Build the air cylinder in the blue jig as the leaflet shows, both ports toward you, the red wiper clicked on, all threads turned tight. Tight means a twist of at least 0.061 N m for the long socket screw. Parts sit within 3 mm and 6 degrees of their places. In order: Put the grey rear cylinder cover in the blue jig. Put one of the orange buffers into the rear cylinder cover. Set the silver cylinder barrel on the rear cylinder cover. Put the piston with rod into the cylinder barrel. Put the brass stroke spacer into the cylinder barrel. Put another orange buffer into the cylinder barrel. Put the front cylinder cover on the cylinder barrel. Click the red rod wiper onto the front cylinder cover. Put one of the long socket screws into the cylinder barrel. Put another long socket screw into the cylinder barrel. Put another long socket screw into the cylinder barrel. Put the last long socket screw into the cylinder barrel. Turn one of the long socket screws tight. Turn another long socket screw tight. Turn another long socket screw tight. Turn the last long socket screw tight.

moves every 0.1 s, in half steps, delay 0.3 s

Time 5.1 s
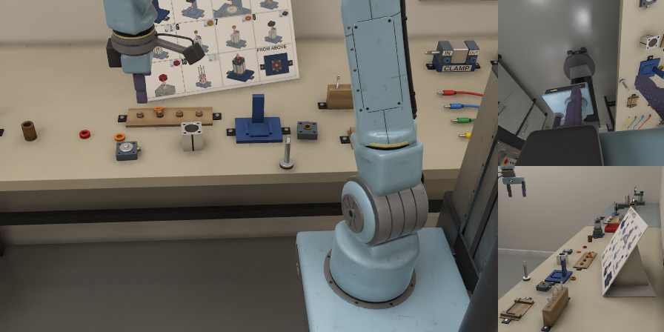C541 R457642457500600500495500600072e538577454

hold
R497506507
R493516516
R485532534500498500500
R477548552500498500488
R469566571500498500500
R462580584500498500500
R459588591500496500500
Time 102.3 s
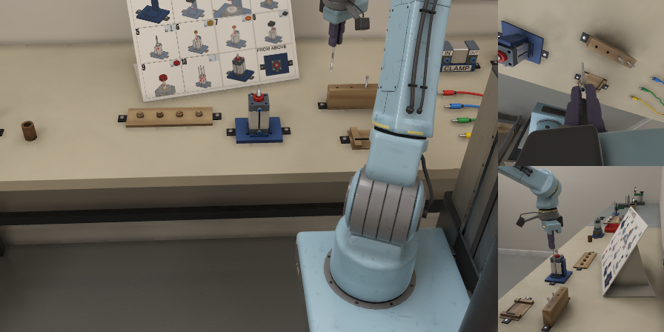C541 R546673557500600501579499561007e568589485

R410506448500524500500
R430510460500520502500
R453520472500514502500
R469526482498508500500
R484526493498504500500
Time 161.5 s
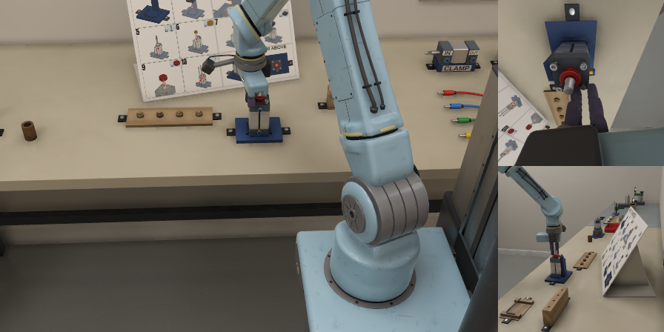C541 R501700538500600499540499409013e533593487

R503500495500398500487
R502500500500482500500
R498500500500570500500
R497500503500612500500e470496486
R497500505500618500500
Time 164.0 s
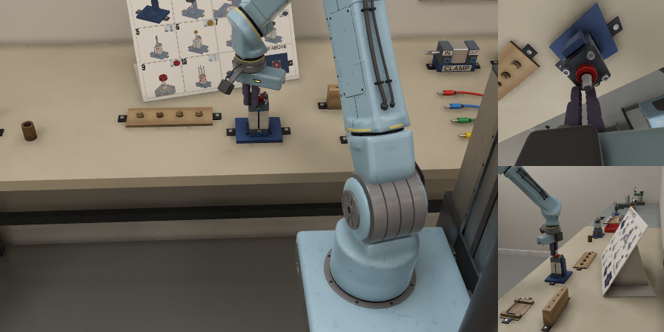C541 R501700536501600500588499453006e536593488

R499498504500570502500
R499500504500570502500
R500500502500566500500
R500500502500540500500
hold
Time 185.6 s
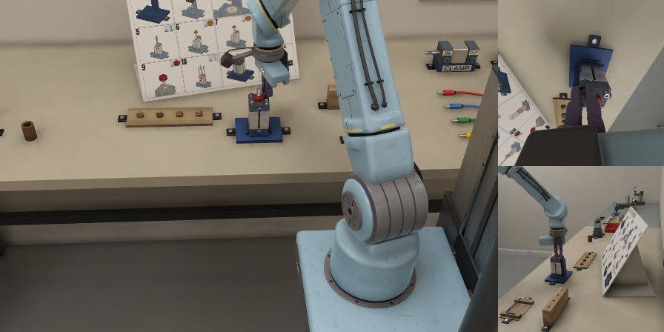C541 R511700547501600500529500404009e535594490

R493500497500382500500e536506514
R495500497502398500487
R502500500500480500500
R504500501500568500500
R504500501500610500500
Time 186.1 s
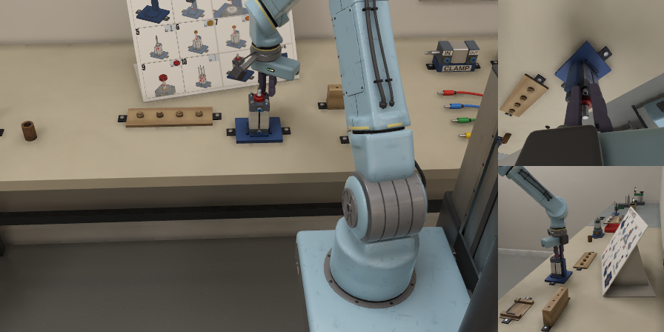C541 R509700547501600500596499472011e544596494

R506500501500616500500e472494486
R506498499500618500500
R504498499500600500510
R500498500500520500506
R495500503500430500500e523504513
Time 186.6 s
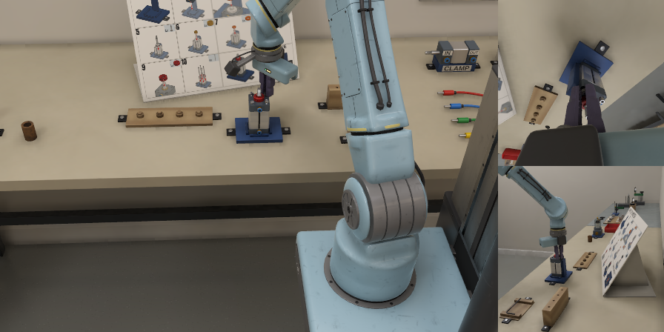C541 R511700547501600500555499417006e537594491

R495502503500390500500
R494500501500384500500
R493500497500382500500
R497500497500398500487
R502500498500480500500e511500504
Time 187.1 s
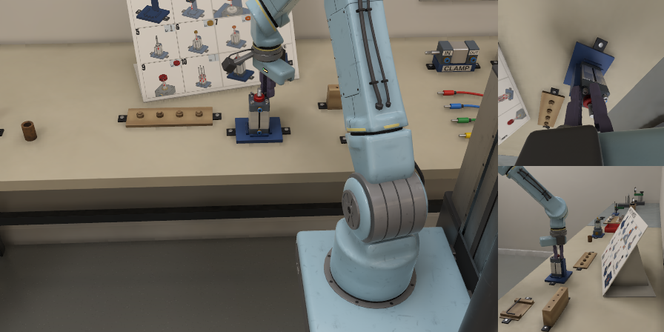C541 R510700547501600500568500426013e539595492

R504500501500570500500
R504500501500610500500
R504500499500618500500
R504500499500616500500e472496486
R503498497500600500510
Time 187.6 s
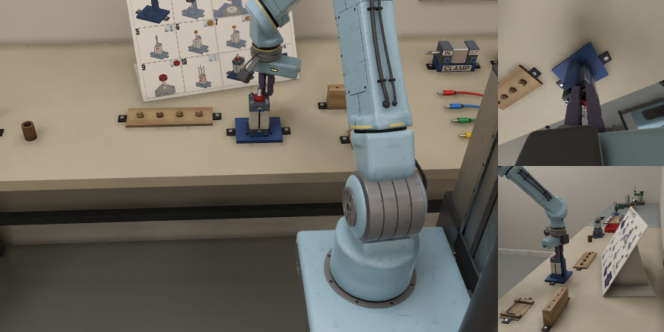C541 R510700547500600500591500458007e542595493

R500500500500520500506
R495500503500432500500
R495500503498390500500
R494500501498382500500e537506518
R495500497500380500500
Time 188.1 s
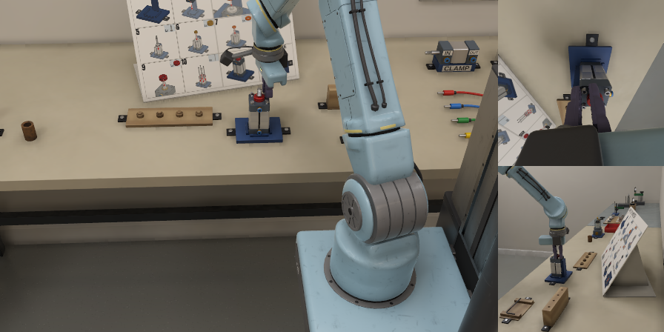C541 R511699547501600500533500406016e535594490

R498500498500400500487
R500500498500480500500
R504500501500568500500e486496491
R504500501500610500500
R506500501500616500500
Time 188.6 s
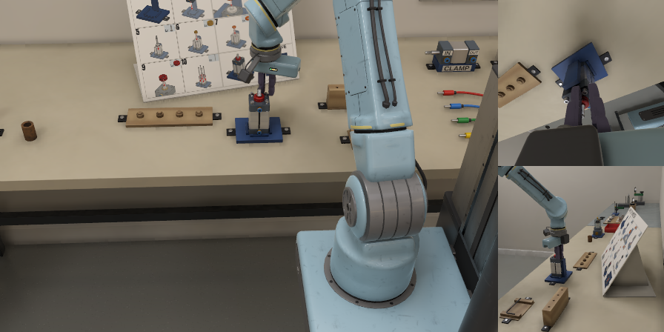C541 R510699547501600500598499479008e543596494

R506500499500618500500
R504500499500600500510e477496489
R500500500500520500506
R495500503500430500500
R495500503500390500500
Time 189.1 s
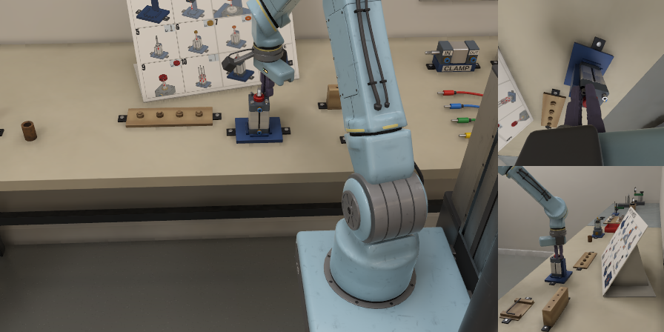C541 R511700547501600500546499411006e536594491

R494500501500384500500
R495500497500384500500e534506515
R495500497500398500487
R502500500500484500500
R504500501500568500500
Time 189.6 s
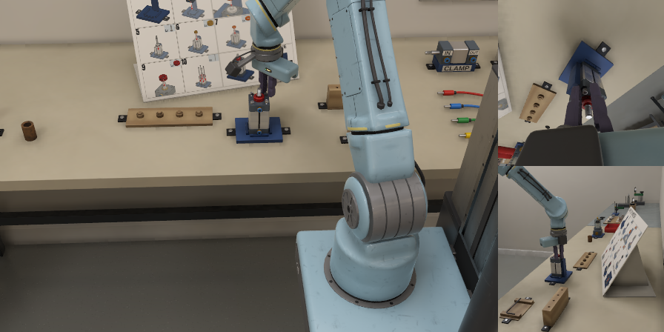C541 R510700547500600500582499443013e540595493

R504500501500610500500e473494488
R504500501500618500500
R506500499500618500500
R503500497500608500500e472496486
R502500500500568500500
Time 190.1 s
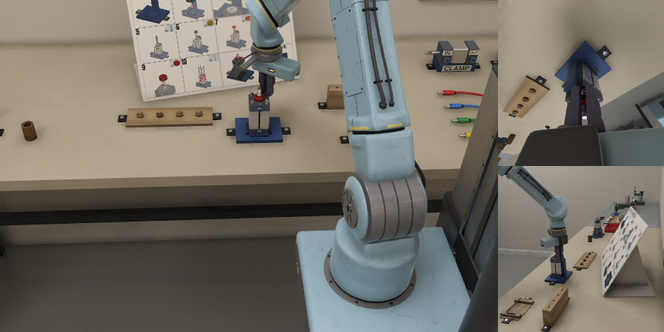C541 R510700547500600500580500440006e540595493

hold
R500500500
R500500500500500500500
hold
R500500500500492500510
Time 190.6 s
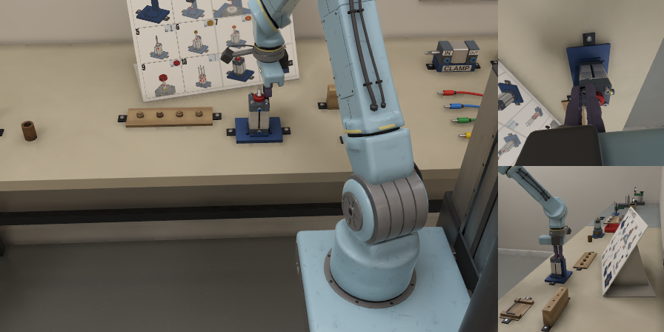C541 R511700547501600500517499401006e534594490

R497500503500450500506
R495500503500408500500
R494500501500388500500e532506515
R494500499500384500500
R494500499500382498500
R495500497500400498487e528504514
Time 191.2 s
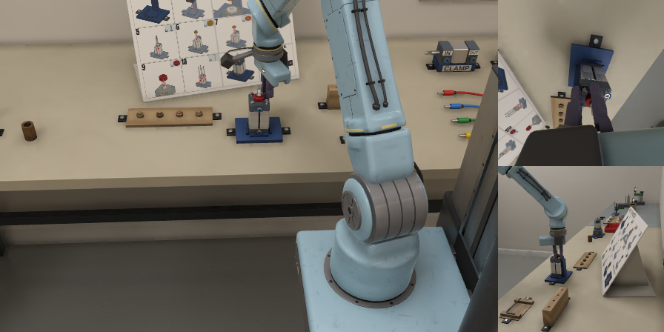C541 R511700547500600500551500414013e537594491

R500500498500482500500
R504500501500568502500
R504498501502610500500
R506498501500616500500
R506500499500616500500e474496485
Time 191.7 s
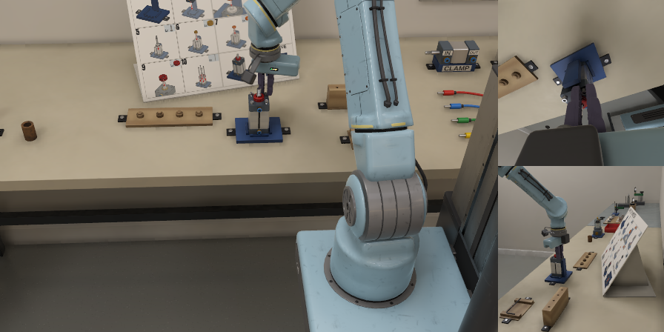C541 R510700547501600499597499476007e544595494

R506498499500602500510
R500498502500518500506
R495498503500436500500
R497502503500422500500
R498502500500446500500
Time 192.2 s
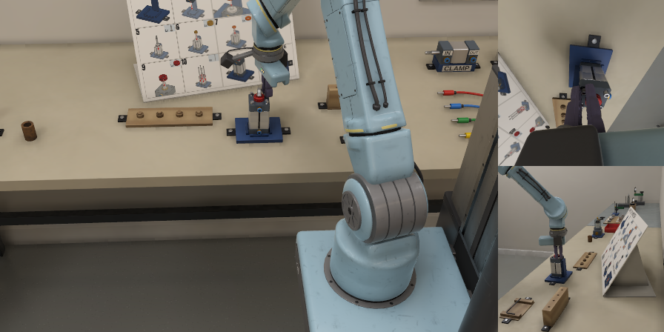C541 R511700547501600500529499404007e536594490

R498500498500458500500
R498500500500460500500
R498500500500464500500e516504509
R496500499500456500500
R498500498500428500500
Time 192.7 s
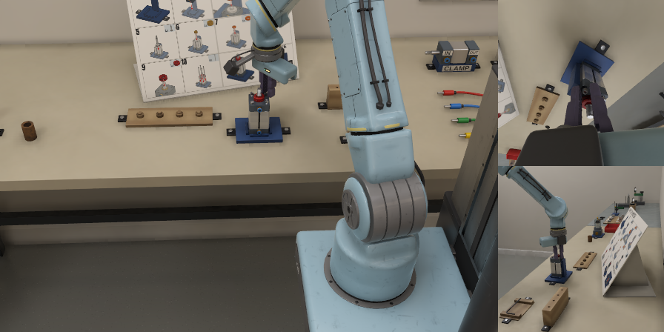C541 R510699547501600500575500434013e539595492

R497500497500416498487
R502500498500486500500
R504500499500570500500
R504500501500610500500e475496489
R504500501500616500500
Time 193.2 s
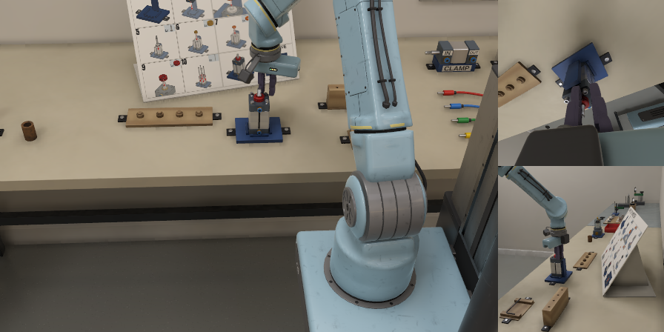C541 R510700547501600500598499481008e543595494

R506500499500618500500
R504500499500600500510
R500500500500518502506
R497500503500438500500
R497500505500424500500e526504515
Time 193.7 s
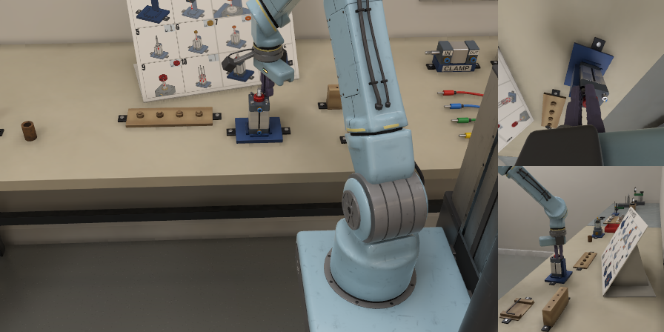C541 R511699547501600500545499411006e537594491

R497502503500442500500
R498500500500458500500
R496500499500460500500
R498500498500462500500
R498500498500458500500
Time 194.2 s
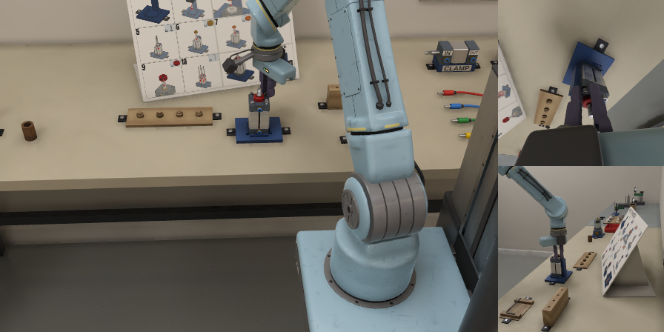C541 R510700547501600500570500428012e539595492

R498500498500430500500
R498500498500416500488e527506512
R502500500500486500500
R504500499500568500500
R504500499500610500500
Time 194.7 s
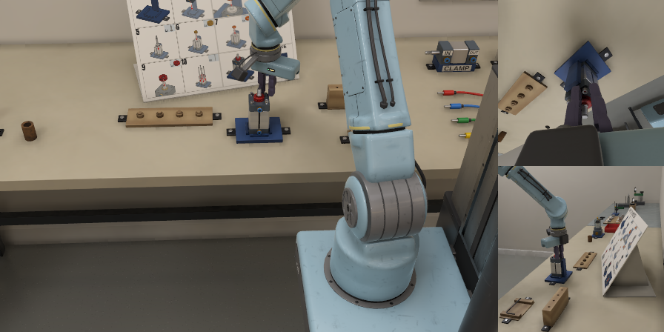C541 R510700547500600500596500472012e544596494

R504500499500616500500e470496486
R504500499500618500500
R504500499498608500510
R502500500500550500506
R500500500500492500500
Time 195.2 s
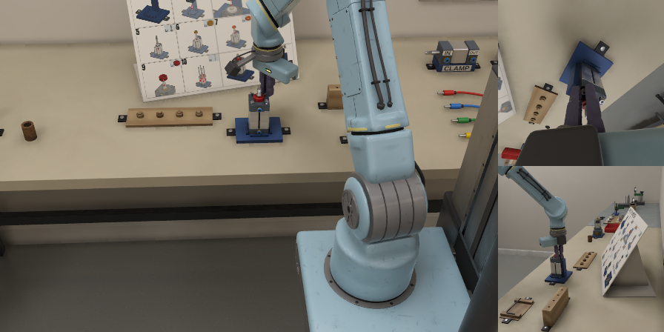C541 R511699547501600500564500423006e539595492

R500500502500466500500
R498500502500460500500
R496500501500460500500
R496500501500456500500e519502510
R496502501500430500500
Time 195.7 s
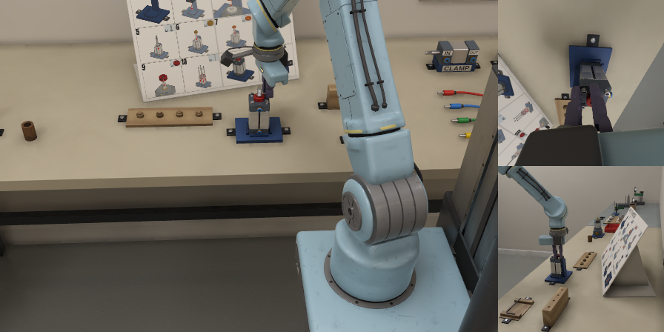C541 R511699547501600500535499406012e536594490

R496502501500398500500
R495500497500386500500
R495498497500400500488
R500500500500484500500e509500502
R504500501500568500500
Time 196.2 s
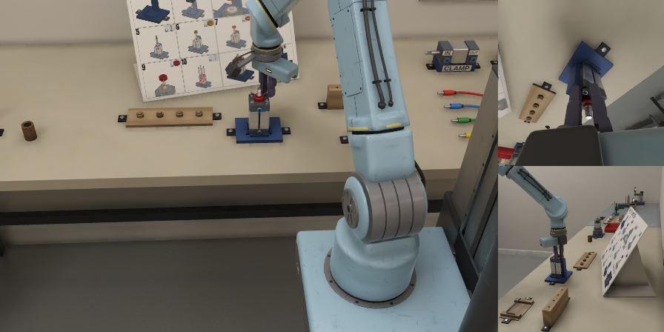C541 R510700547501600500583499444012e541595493

R504500501500610500500
R504500499500618500500
R504500499500616500500e472496486
R504500499500606500510
R502500500500552500506
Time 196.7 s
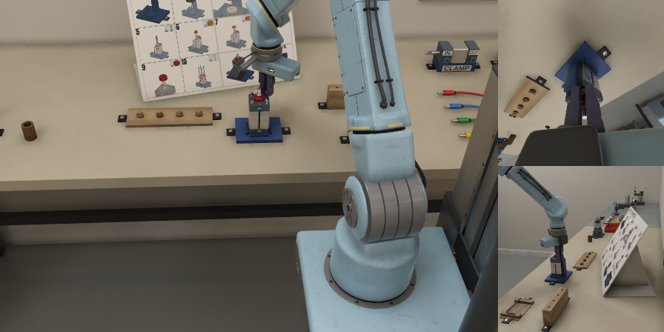C541 R510699547501600500579499439006e540595493

R498500502500494500500
R500500502500466500500
R498500502500460500500
R496500501500460500500
R498502500500456500500
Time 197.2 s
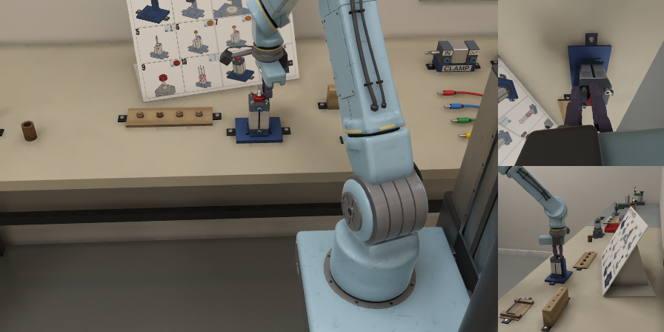C541 R511699547501600500531499405012e536594490

R496502501500428500500
R494500499500398500500e535506517
R495500497500386500500
R497500497500402500488
R500500498500482500500
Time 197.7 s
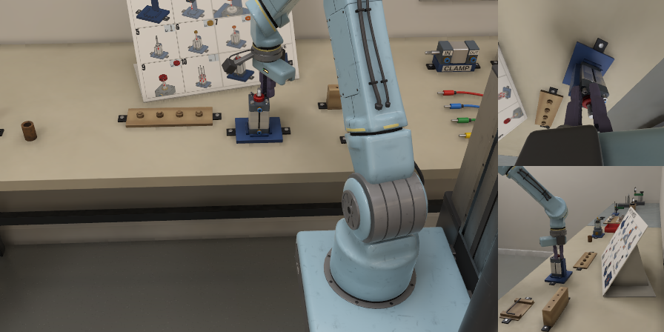C541 R510700547501600500569499428012e538595492

R504500501500570500500
R504498501500610500500
R506498501500618500500e473496488
R506500499500618500500
R506500499500606500510
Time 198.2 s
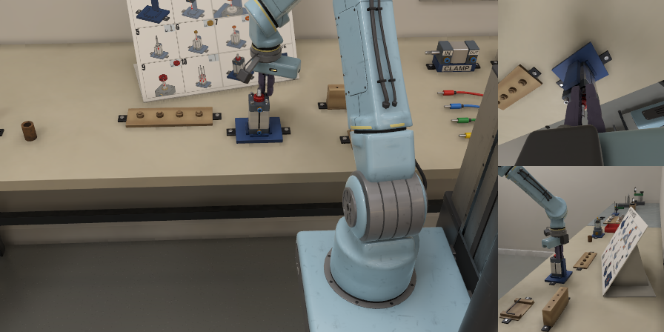C541 R510700547501600500591500458007e542595493

R502500500500552500506
R500500500500494500500
R498500502500466500500
R498500502500460500500
R497500503500460500500
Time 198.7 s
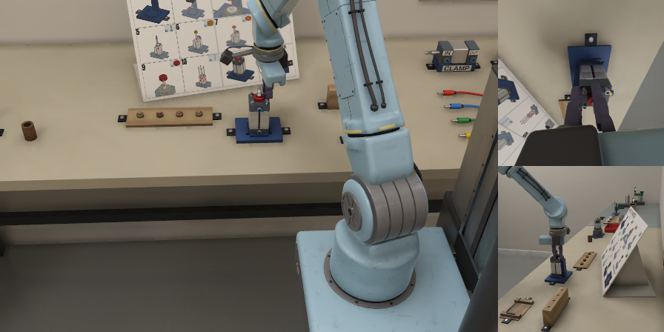C541 R511700547501600500523500403013e535594490

R498500502500456500500
R496500499500430500500e525504513
R494500499500400500500
R496500499500386500500
R495500497500400498488
